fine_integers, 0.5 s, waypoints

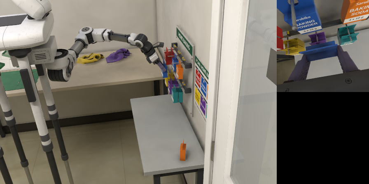R 835 124 329, 56 -1 -83, -2 -100 0, 55. Base. Camera 506 -1520 1093, 9 87 -48, 99 -14 -7
83460,12416,32930,29972,-334,9164,5511,0,0,0

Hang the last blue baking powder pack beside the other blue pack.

84531,14482,36222,29998,-330,9189,5237,3,2,0
